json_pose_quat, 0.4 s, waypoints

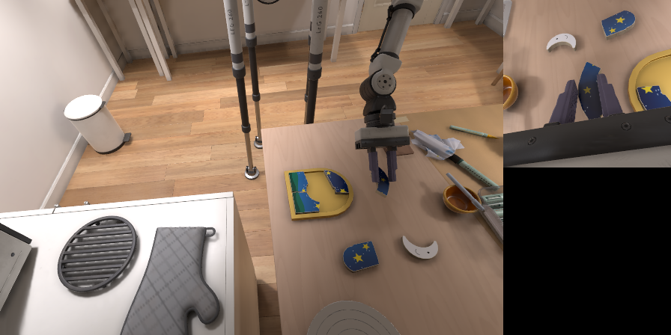R 685 330 70, 80 13 -59, 17 -99 0, 28. Base. Camera 1095 124 603, -60 -18 -78, -17 98 -9
{"arm": {"position": [0.685, 0.330, 0.070], "rotation": [0.037, -0.887, -0.075, -0.453], "gripper": 0.028}, "base": [0.000, 0.000, 0.000]}

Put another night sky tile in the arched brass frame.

{"arm": {"position": [0.708, 0.276, 0.073], "rotation": [-0.079, -0.879, 0.150, -0.446], "gripper": 0.018}}
